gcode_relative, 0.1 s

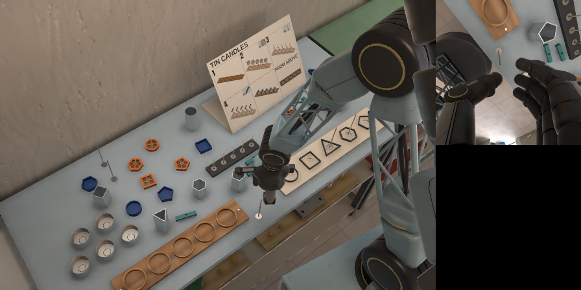R 461 87 178, 11 -6 -99, 89 -43 13, 20, tips 0 -23 176, 30 21 178, 0 21 178, -30 20 178. Base. Camera -69 531 1349, 52 -27 -81, -46 -89 0

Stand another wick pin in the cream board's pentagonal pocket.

G91 G1 X-1.1 Y2.0 Z-8.2 A0.0 B0.0 C0.0 S20.3
